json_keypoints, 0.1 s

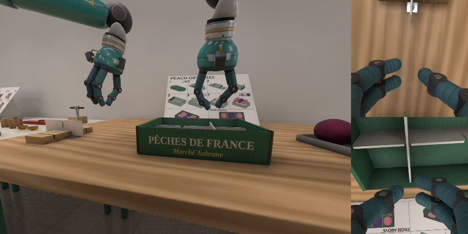R 524 -12 116, 41 1 -91, -3 100 0, 13, tips 0 -16 145, 12 14 146, -12 15 147. L 486 311 124, -5 24 -97, 100 1 -5, 19, tips 0 19 145, 12 -18 146, -12 -17 146. Base. Camera 179 20 115, 97 21 -12, 21 -98 0
{"right": {"points": [474.4, -12.6, 225.4, 524.4, -28.0, 116.1, 523.4, 4.9, 116.0], "thumb": [0.0, -15.5, 145.0], "index": [11.5, 14.4, 146.0], "middle": [-11.5, 14.6, 146.5]}, "left": {"points": [491.4, 281.3, 239.8, 505.3, 310.8, 122.6, 466.1, 310.4, 124.4], "thumb": [0.0, 18.9, 145.5], "index": [11.5, -17.7, 146.4], "middle": [-11.5, -17.4, 146.1]}, "base": [0.0, 0.0, 0.000]}

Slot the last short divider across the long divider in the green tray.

{"right": {"points": [474.5, -12.6, 225.2, 524.4, -28.0, 115.9, 523.5, 4.9, 115.8], "thumb": [0.0, -15.7, 145.0], "index": [11.5, 14.5, 146.0], "middle": [-11.5, 14.5, 146.6]}, "left": {"points": [486.5, 318.2, 239.2, 503.3, 360.5, 126.4, 463.6, 360.2, 127.4], "thumb": [0.0, 18.5, 145.7], "index": [11.5, -17.7, 146.2], "middle": [-11.5, -17.7, 146.1]}, "base": [-0.1, 0.0, 0.000]}
